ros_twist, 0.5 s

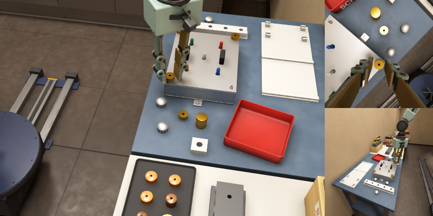R 816 -46 80, 0 0 -100, -84 -55 0, 35. Camera 916 -806 782, -10 66 -74, 99 17 1

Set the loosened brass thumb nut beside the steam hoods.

twist: {linear: {x: 0.001, y: 0.000, z: 0.000}, angular: {x: 0.00, y: 0.00, z: -1.53}}
gripper: {position: 0.035}
